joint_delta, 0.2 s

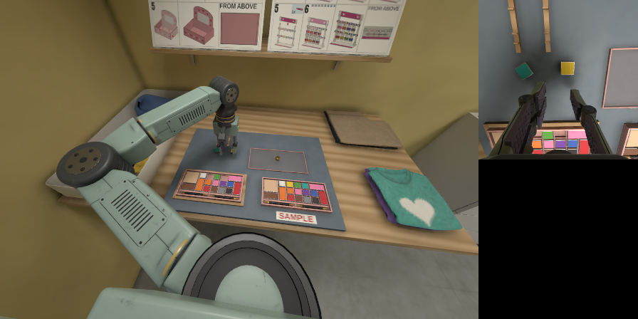R joints -68 96 82 108 82 96 141, 684 115 869, -1 0 -100, -2 -100 0, 37. Torso joints 618. Base. Camera 233 10 1344, 64 8 -76, 13 -99 0

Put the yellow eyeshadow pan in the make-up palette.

R540499510464510492498500 B500500500
